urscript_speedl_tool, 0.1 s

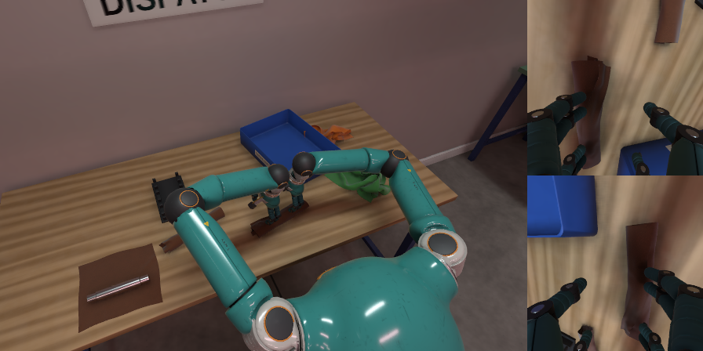R 88 907 759, -18 96 24, 58 29 -76, 80, tips 0 -49 145, 12 48 146, -12 49 147. L 6 904 702, -18 96 23, -58 -29 76, 80, tips 0 49 146, 12 -48 147, -12 -48 146. Base. Camera 977, 1 72 69, 100 -1 0

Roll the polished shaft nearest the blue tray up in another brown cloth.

speedl(in_tool([-0.002, 0.040, 0.013, -0.07, 0.01, 0.00]), a=5) # right
rq_move(93) # right
set_thumb([0.000, 0.000, 0.000]) # right
set_index([0.000, 0.000, 0.000]) # right
set_middle([0.000, 0.000, 0.000]) # right
speedl(in_tool([0.000, -0.048, 0.027, 0.07, -0.01, 0.00]), a=5) # left
rq_move(93) # left
set_thumb([0.000, 0.000, 0.000]) # left
set_index([0.000, 0.000, 0.000]) # left
set_middle([0.000, 0.000, 0.000]) # left
set_base([0.000, 0.000, 0.00])
